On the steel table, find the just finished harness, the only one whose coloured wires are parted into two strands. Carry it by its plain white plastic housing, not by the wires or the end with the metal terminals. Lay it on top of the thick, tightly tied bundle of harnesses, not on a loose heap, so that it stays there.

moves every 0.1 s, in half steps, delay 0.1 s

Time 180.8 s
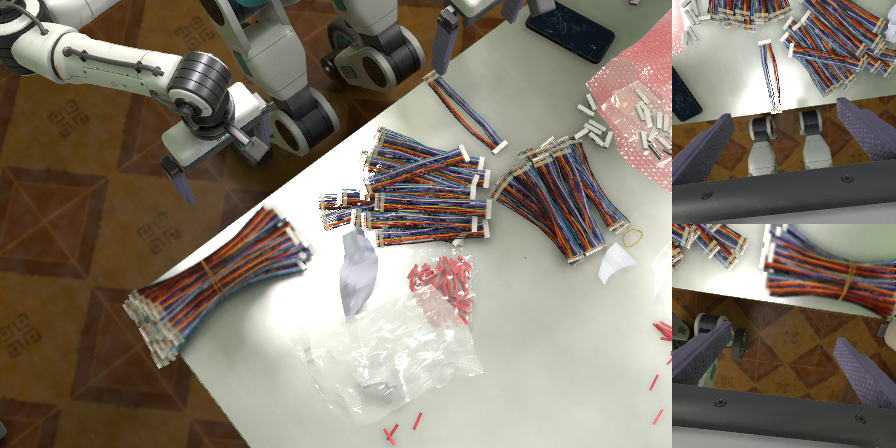C571 R462783369500600500423500437128e398739400 L554761412500600500423500436128e589712476

hold
R513500506 L505500503
R538502515498500498490 L512500510
R564504527495500497500 L524500520
R586504533493498493484 L536500528
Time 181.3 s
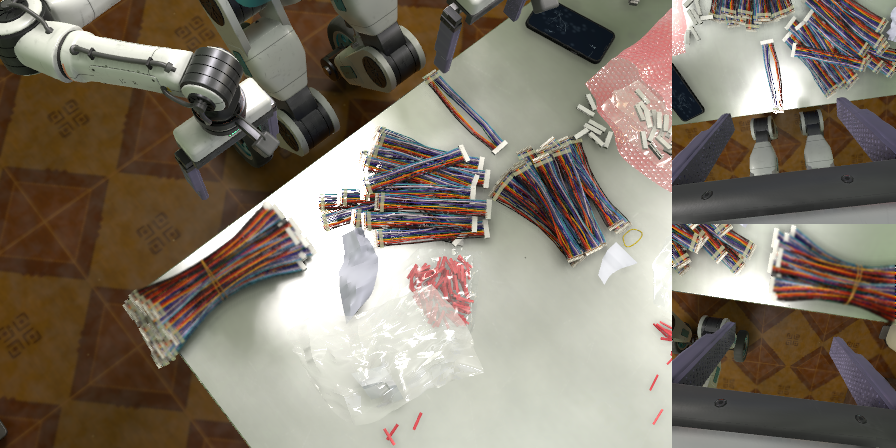C571 R468784372501600499423500437118e399737399 L556761414500600500423500436128e590712477

R597506537492498491500 L548500538
R601506540492500491481 L558500546e545490555
R601504540490500490500 L565500553e545484567
R601504538488498488480 L570498558e548496568
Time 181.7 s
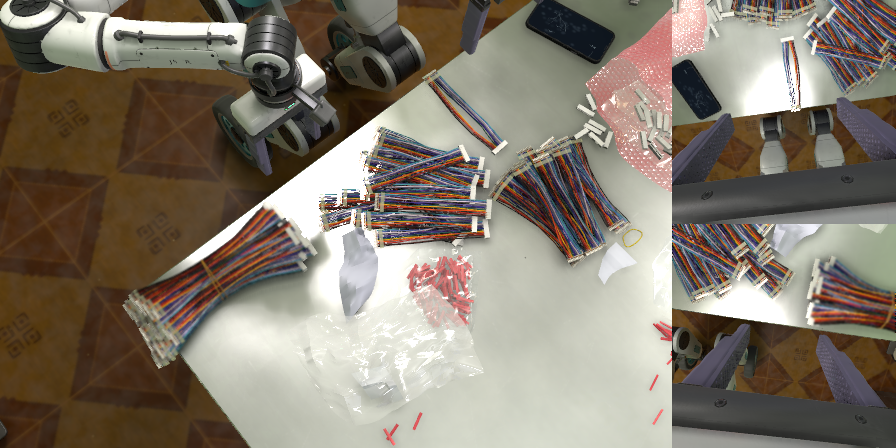C571 R488785380505600492423499436083e408726394 L567761423500600500423500436128e599712486

R603506538487498486500 L572500560e549508566
R603506538487498486485 L574500559e545512567
R602506536487498486500 L574500559e539514568
R602508536487498486493 L572500558e531510567
